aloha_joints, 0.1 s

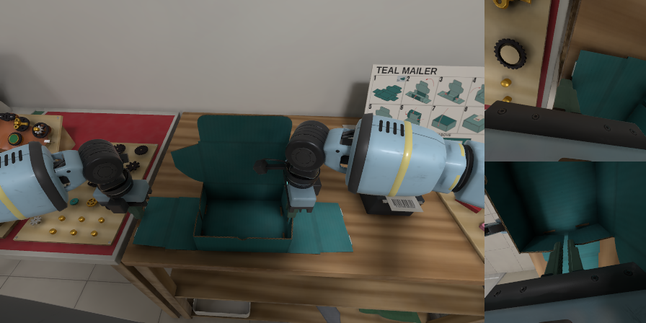R joints 107 20 -99 92 86 -80 -26, 484 -60 877, -2 0 -100, 99 15 -2, 11. L joints 78 63 -73 108 71 -79 51, 443 339 822, 2 -3 -100, 13 -99 3, 0. Torso joints 443. Base. Head 9 46. Camera 171 13 1357, 69 11 -72, 16 -99 0
[1.356, 1.100, -1.272, 1.886, 1.247, -1.383, 0.896, 0.00, 1.864, 0.350, -1.724, 1.606, 1.494, -1.399, -0.449, 0.10, 0.443, 0.000, 0.000, 0.000, 0.157, 0.805]

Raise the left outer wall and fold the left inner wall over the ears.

[1.305, 1.197, -1.202, 1.929, 1.364, -1.202, 0.823, 0.00, 1.849, 0.348, -1.733, 1.596, 1.485, -1.386, -0.453, 0.12, 0.442, 0.000, 0.000, 0.000, 0.157, 0.804]
